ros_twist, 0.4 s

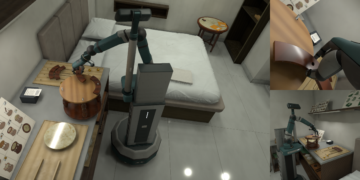R 92 546 1044, 13 1 -99, -11 99 0, 20, tips 14 23 124, 14 72 125, 6 44 63. Base. Camera -1088 397 2048, 68 -19 -71, -16 -98 11

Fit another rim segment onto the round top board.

twist: {linear: {x: 0.000, y: 0.000, z: -0.023}, angular: {x: 0.00, y: 0.00, z: 0.00}}
gripper: {position: 0.005}
thumb: {thumb_x: 0.000, thumb_y: 0.000, thumb_z: 0.000}
index: {index_x: 0.000, index_y: 0.000, index_z: 0.000}
middle: {middle_x: 0.000, middle_y: 0.000, middle_z: 0.000}
cmd_vel: {linear: {x: 0.000, y: 0.000}, angular: {z: 0.000}}
